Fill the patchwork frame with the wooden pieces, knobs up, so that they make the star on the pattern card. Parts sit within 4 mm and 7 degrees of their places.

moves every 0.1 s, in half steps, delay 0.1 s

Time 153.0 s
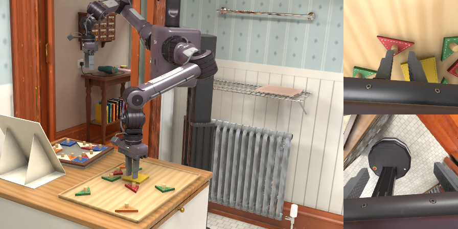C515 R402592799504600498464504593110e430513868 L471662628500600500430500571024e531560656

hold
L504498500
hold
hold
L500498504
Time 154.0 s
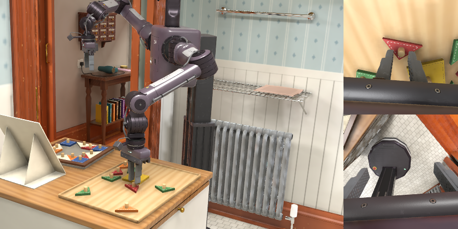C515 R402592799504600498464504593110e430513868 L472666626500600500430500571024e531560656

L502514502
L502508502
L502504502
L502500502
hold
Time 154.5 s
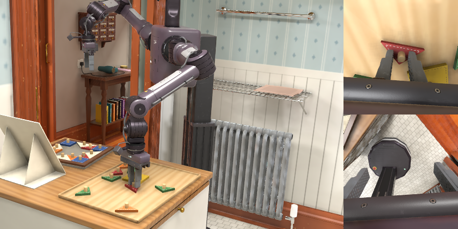C515 R401592799504600498464504593110e430513868 L473670626500600500430500571024e529560656

L500496502500500500476
hold
hold
L502498502
hold
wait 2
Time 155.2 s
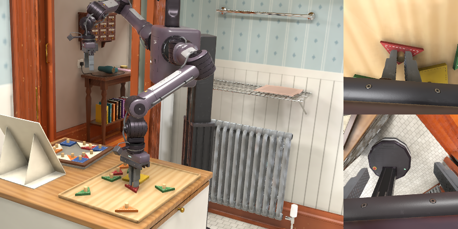C515 R401592799504600498464504593110e430513868 L472669626500600500430500571011e528560656

hold
hold
hold
L500498504
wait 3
L502482504
L500466504
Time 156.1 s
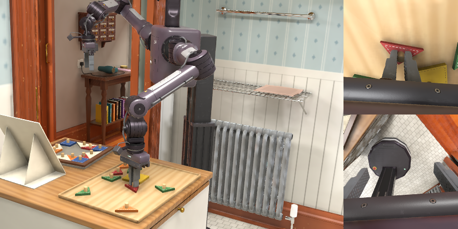C515 R401592799504600498464504593110e430513868 L472669627500600500430500571011e528560656

L498454506500498500500
L491450511500496500500
L478460523500490500500
L464474534500484500500
L447486547500476500500
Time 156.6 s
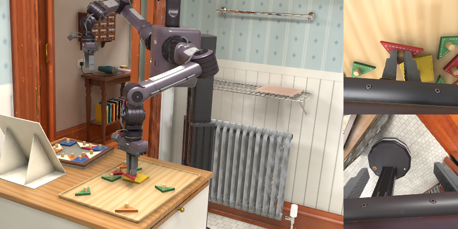C515 R402592799504600498464504593110e430513868 L469658630500600500426500567011e532559656

L436496556500470500500
L428500563500468500500
L423498567500466500500
L423498569500466500500
L423498571500466500500
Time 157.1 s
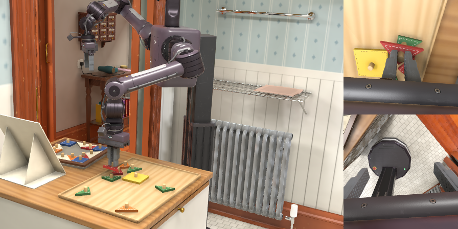C515 R401592799504600498464504593110e430513868 L449657645500600500410500543011e519560654

L423498569500464500500e418500502
L423500569500464500500e413498508
L421498569500464502500
L423498569500464500500
L423498569500464500500
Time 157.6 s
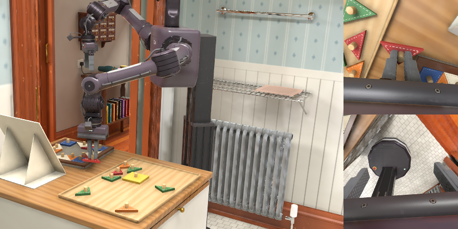C515 R401592799504600498464504593110e430513868 L427658664500600500401500510011e497560655

L423498569500466500500
L423498569500466502500
L423500569498464502500
L423500569498464500500e414508554
L423498567500466500500e414492562
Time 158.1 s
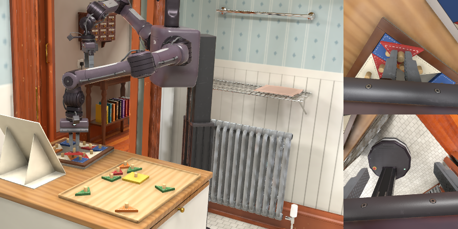C515 R401592799504600498464504593110e430513868 L405658682500600500403500476011e474563664

L430500561500468502500e422494563
L438502554500472502500e438508560
L455506543500478502500
L468504532500484502500
L481504519500490500500
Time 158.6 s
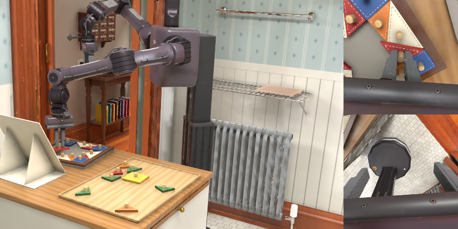C515 R401593799504600498464504593110e430513868 L388659697500600500412500452011e456564679

L489504509500494500500
hold
L502498502
hold
hold
hold
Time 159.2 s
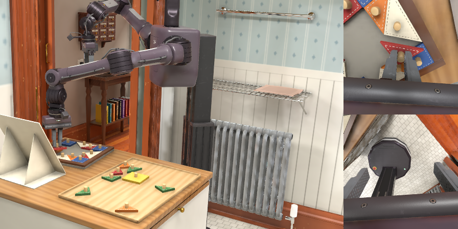C515 R401592799504600498464504593110e430513868 L385660699500600500414500449011e453565683

hold
hold
L502498498
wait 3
L504512500
L504522500
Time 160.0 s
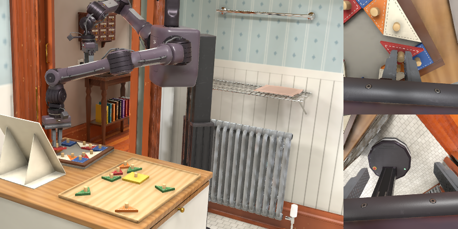C515 R401592799504600498464504593110e430513868 L385660699500600500414500449011e453565683

L504526500
L502522500
L504516500
L502510500
L500508498
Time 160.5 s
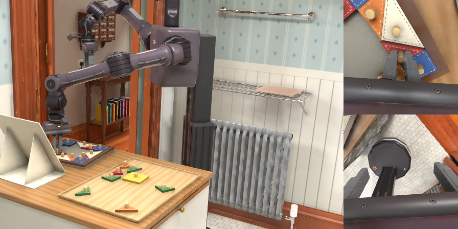C515 R401592799504600498464504593110e430513868 L385667698500600500414500449011e452569684

L500506498
hold
L502500500500500500513
hold
hold
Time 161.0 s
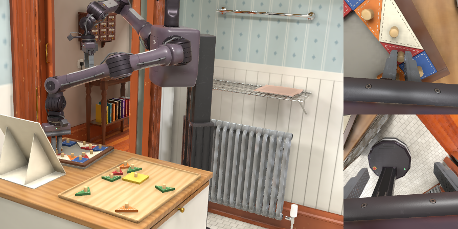C515 R401592799504600498464504593110e430513868 L385668698500600500414500449011e452569685

hold
hold
hold
hold
hold
L504486500
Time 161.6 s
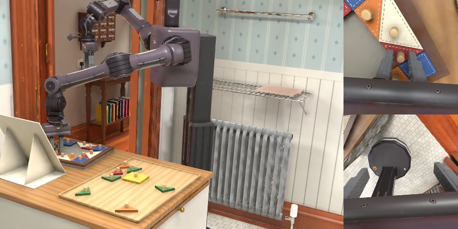C515 R401592799504600498464504593110e430513868 L385668698500600500414500449024e452569685

L504472500
L506462498
L514462495500504500500
L529474486500508500500
L546490477500512500500
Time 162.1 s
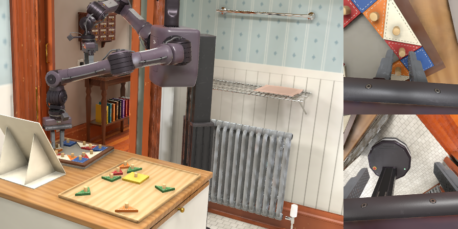C515 R401592799505600497464504593110e430513868 L387660697500600500413500451024e454566682

L564498466500516500500
L577500459500520500500
L587498454500524500500
L591498452500526500500e576484447
L593498452500524500500
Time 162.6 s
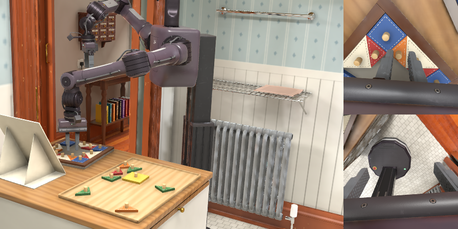C515 R401592799505600498464504593110e430513868 L406660686499600499405499467024e470564667

L593498452500524498500
L591498452500526498500
L591498452500526500500
L593498452500524500500
L591498452500524498500
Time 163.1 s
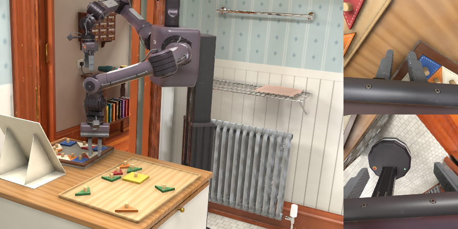C515 R401592799505600498464504593110e430513868 L431660673499600500400499491024e494561656

L583502456500524498500
L575508463500520500500
L558512472500516500500
L542512479500512500500
L527510488
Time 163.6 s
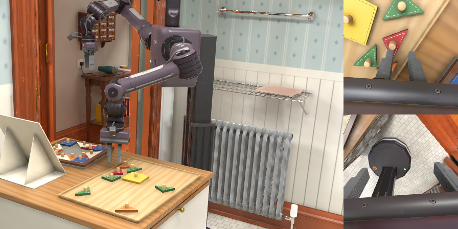C515 R402592799504600498464504593110e430513868 L451662662499600500401499510024e516560654

L517508493500504500500
hold
hold
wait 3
L500498504
hold
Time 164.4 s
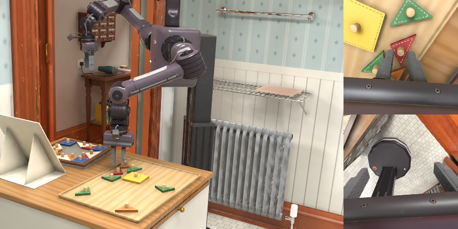C515 R401592799504600498464504593110e430513868 L454664661500600500401500513024e520560654

L502498504
hold
hold
L502510502
L502522502
L500522502
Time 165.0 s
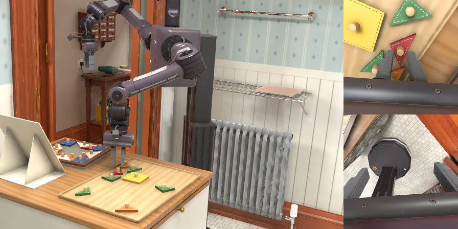C515 R401592799504600498464504593110e430513868 L454664661499600500401499513024e519560654

L502518502
L502512504
L502506502
hold
hold
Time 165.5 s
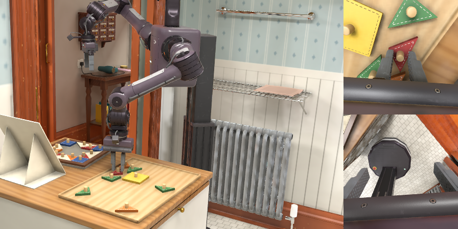C515 R401592799504600498464504593110e430513868 L454669661500600500401500513024e517561654

L502498502498500500476
hold
hold
hold
hold
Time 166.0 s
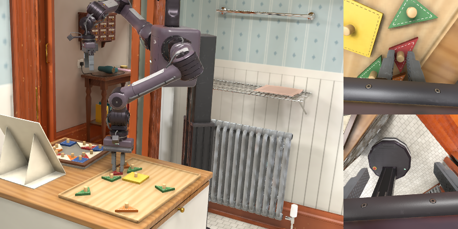C515 R401592799504600498464504593110e430513868 L454669661500600500401500513013e517561654

hold
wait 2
L500482502
L500466504
L497454508500498500500
L491450511500496500500
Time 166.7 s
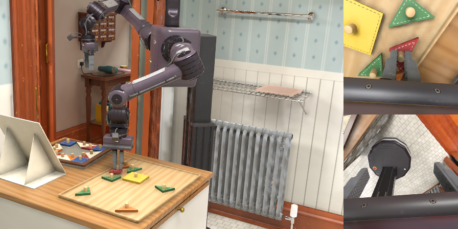C515 R401592799504600498464504593110e430513868 L454666661500600500401500513011e519561654

L480460525500492498500
L465474538500486498500
L450488553500482500500e434496498
L438496564500478500500e418494500
L431498572500474500500
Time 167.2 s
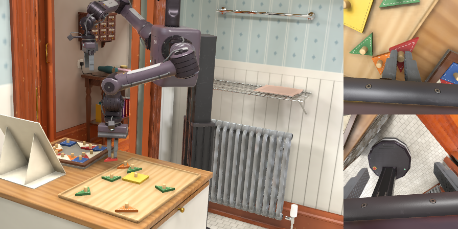C515 R401592799504600498464504593110e430513868 L446657669500600500400500502011e512560654

L429500575500472500500
L426500579500472500500
L426498579500472502500
L426498579500470502500
L427500577500470500500e403506548
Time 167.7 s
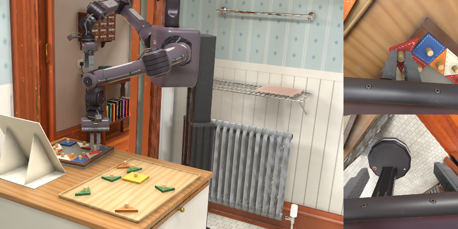C515 R401592799504600498464504593110e430513868 L425658689500600500403500477011e486561658

L427498577500472500500
L427498577500472502500
L427500577500472502500
L427498575500472502500
L433500570500474500500
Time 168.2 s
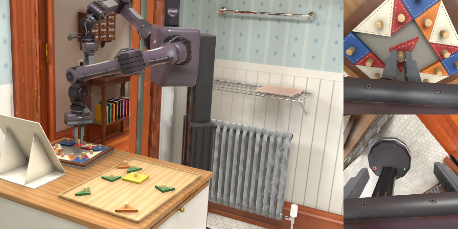C515 R401593799504600498464504593110e430512868 L404658710500600500413500451011e462564673

L444504562500478500500e441500572
L455506549500482502500e456488561
L466504534500486502500
L481502521500492502500
L491504511500496502500
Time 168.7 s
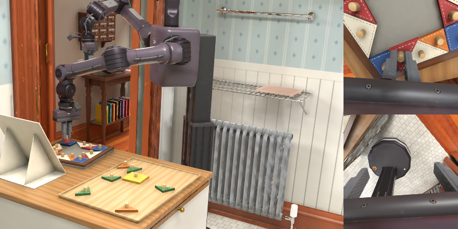C515 R401592799504600497464504593110e430513868 L390659724500600500424500435011e448564690

hold
hold
hold
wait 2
L504498498
L504500496
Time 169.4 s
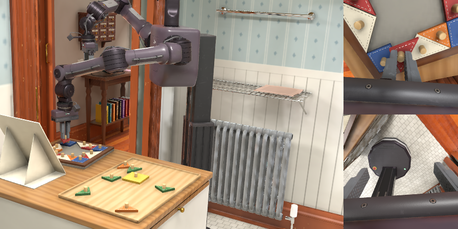C515 R401592799504600497464504593110e430513868 L387660727500600500426499433011e447565691

hold
hold
hold
L502510500
L502522500
L504526500
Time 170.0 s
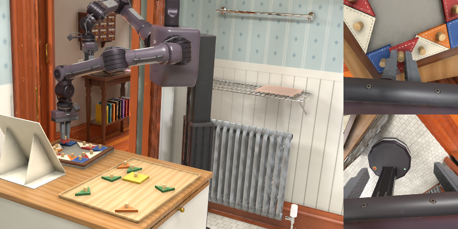C515 R401592799504600497464504593110e430513868 L387660726500600500426499433011e447565691

L502522500
L502516498
L502512500
L500508504
L498506504
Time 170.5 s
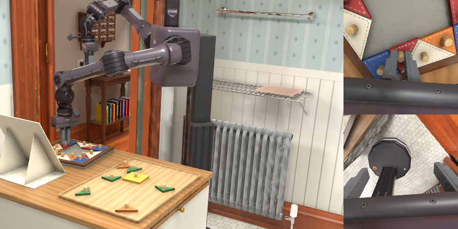C515 R401592799504600498464504593110e430513868 L387667726500600500426500433011e447568693

L500502502
L502500502500500500513
hold
hold
hold
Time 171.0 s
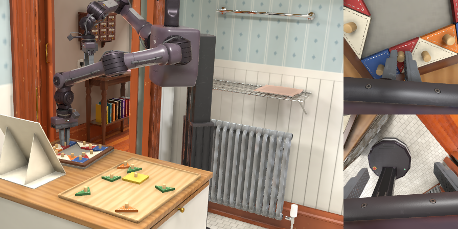C515 R401592799504600497464504593110e430513868 L387668727500600499426500433011e446569694

hold
hold
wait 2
L502486498
L504472498
L506462496
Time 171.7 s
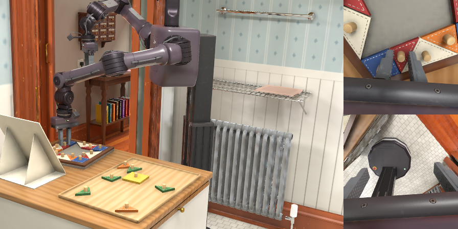C515 R401593799505600497464504593110e430513868 L387667727500600499426500433024e446569694

L509462489
L518476471498502500500
L529490456498502498500
L538498436498504498500e529490456
L545498423498504498500e533486450
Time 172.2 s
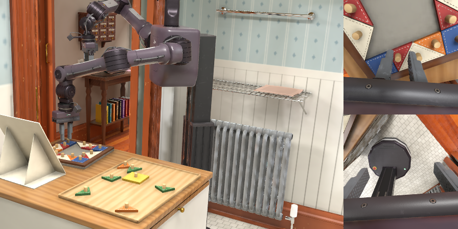C515 R401592799505600497464504593110e430513868 L390660721500600498425499434024e450565687

L552498411498504498500
L556498408498504498500
L556498408496504496500
L554498407496504496500
L554498407496506498500
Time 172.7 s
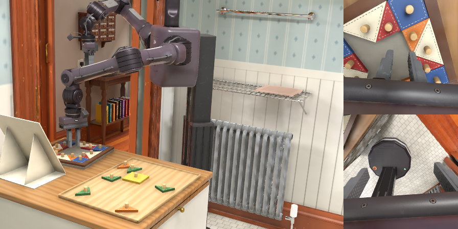C515 R401592799504600497464504593110e430513868 L404660697502600496423499437024e464562671

L556498406496506498500e555490462
L556498408498504498500e552488465
L554498407498504498500e552490471
L555496405496504498500
L556496406496504498500
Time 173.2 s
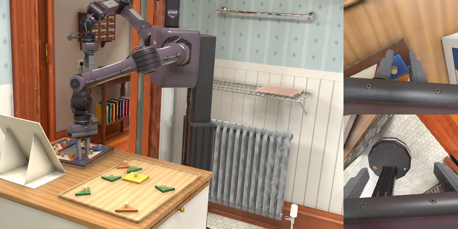C515 R401593799505600498464504593110e430513868 L417660674504600494420500440024e481559660

L556498408496504498500
L554498409496504498500
L554498409496506496500
L554496407494506496500
L554496407494504498500
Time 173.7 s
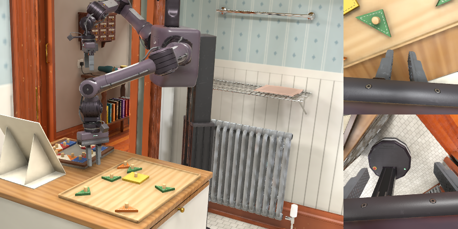C515 R402592799504600498464504593110e430513868 L434660645506599491417500444024e496558655

L554496409496504500500e530494494
L556496410496504498500
L554496409496504498500
L554498409496504498500
L554496407496506498500
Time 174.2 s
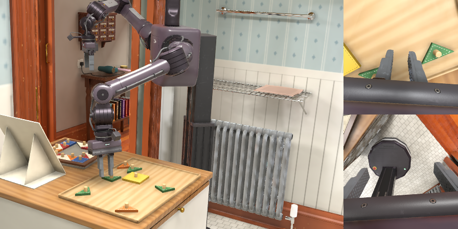C515 R402592799504600498464504593110e430512868 L449659619508599487415500448024e505558654

L554496407496506498500
L554498411494504500500
L550502419494504500500
L543504427496504498500
L532508444
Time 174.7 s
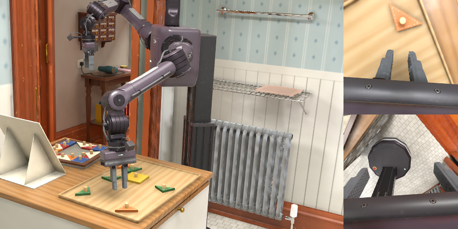C515 R402592799504600498464504593110e430512868 L464660594509598483412500452024e505560654

L525510462496502500500
L518510475
L511506487
L504502498
L504498502
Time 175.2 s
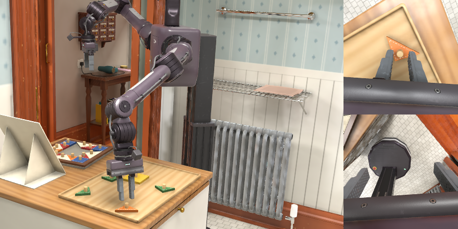C515 R401592799504600498464504593110e430513868 L470663583510598482411500453024e499564655

hold
hold
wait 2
L502496506
hold
L502496506
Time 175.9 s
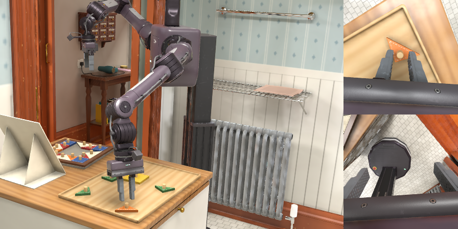C515 R401592799504600498464504593110e430512868 L470663583510598481412500453024e499564655

hold
hold
L500510504
L500522504
L502522504
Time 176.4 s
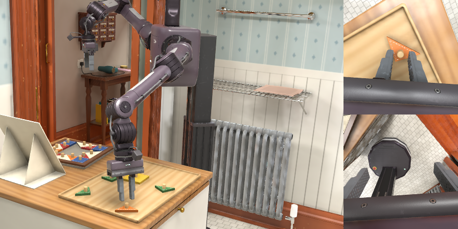C515 R402592799504600498464504593110e430512868 L470664584509598481412500453024e499564655

L502516504
L502510504
L504504504
L504500502
hold
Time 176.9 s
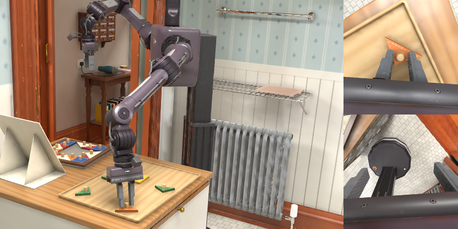C515 R401592799504600498464504593110e430512868 L469669584510598481412500453024e497567656

hold
L502496504500500500476
hold
hold
hold
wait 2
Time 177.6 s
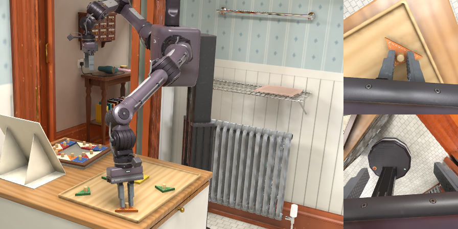C515 R401592799504600498464504593110e430512868 L470669584510598481412500453012e496567656

hold
hold
L502482504
L502464504
L501452510
L497448518
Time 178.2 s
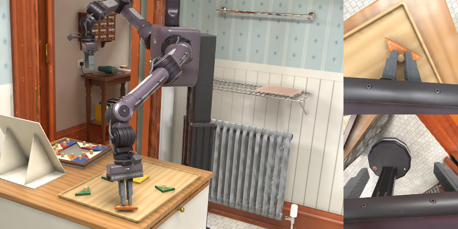C515 R401592799504600498464504593110e430512868 L469665584510598481412500453011e498565655

L492458534500498500500
L485472551500496500500
L477486569500494500500
L472496584502494500500
L468500594502494498500
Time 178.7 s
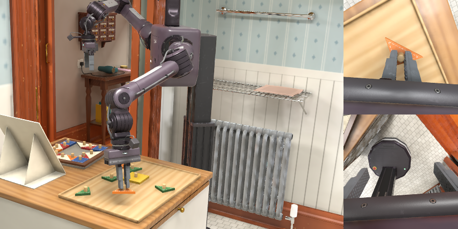C515 R402592799504600498464504593110e430513868 L465657594510598481413499451011e509559654

L465498600500492500500
L465498604500492500500
L467500604500492500500
Re498500496 L465500602502492500500e476496500
L465498602502494500500e466496500
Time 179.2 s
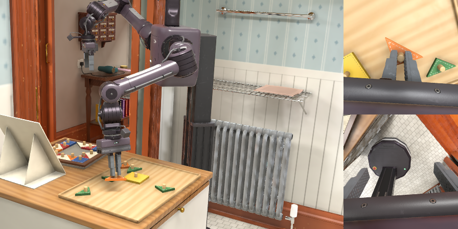C515 R401592799505600498464504593110e430512868 L456657618511598482416499446011e512559654

L461498602500494500500e460496499
L465498602500492500500
L465498602502492500500
L465500602502492500500
L463500602500492500500
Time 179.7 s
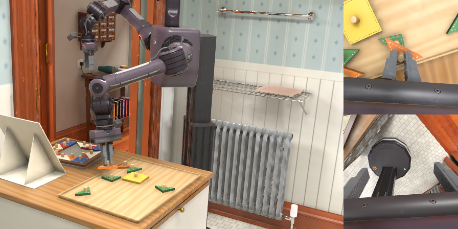C515 R401592799504600498464504593110e430513868 L445657648512598483420500439011e503558654

Re498500496 L463498604500492500500e427492517
L465498602500494500500e422484525
L465498602500494500500e418482531
L465500602502492500500e417486537
L463500602502492500500e417486542
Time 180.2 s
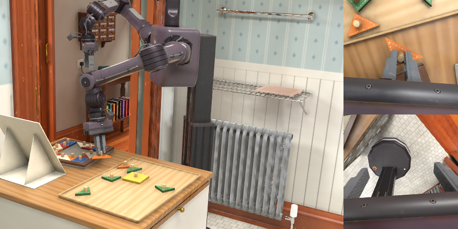C515 R401592799504600498464504593110e430512868 L434657676514598484425500434011e483556659

L465498602500492500500e419488549
L465498600500492500500e418488559
L468502592500494500500e426488561
L471502580500494500500e440498554
L480506563e457508541
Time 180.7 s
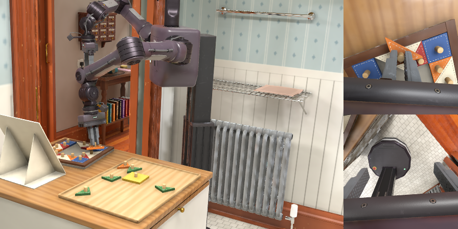C515 R401592799504600498464504593110e430513868 L424658703515598485430500429011e462552673

L487506545502496500500
L492506528
L497504516
L499502508
hold
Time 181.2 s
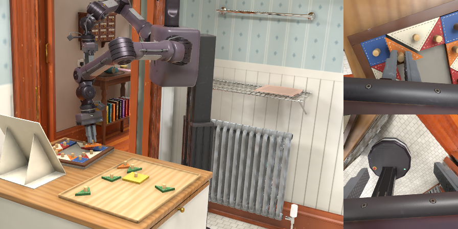C515 R401592799504600498464504593110e430513868 L420659714516598486432500427011e454554680

hold
hold
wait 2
L502498496
hold
hold
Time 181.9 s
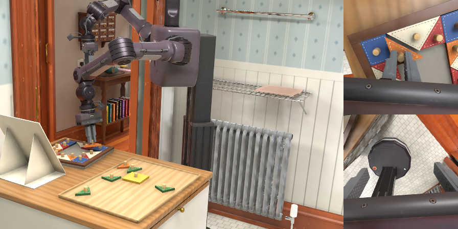C515 R401592799504600497464504593110e430513868 L419660714516598486432500427011e454554680

L502500500
hold
L502500500
L502510500
L504522498500498500500
L502524498
L502522500
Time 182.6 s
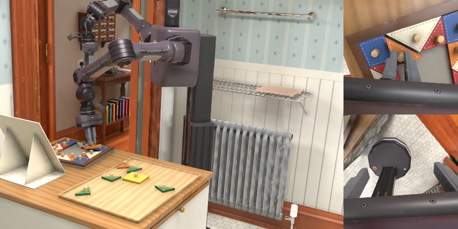C515 R401592799504600497464504593110e430513868 L420662714516598486432500426011e454556681

L502516500
L504512500
L508508501
L510506501
L508504501
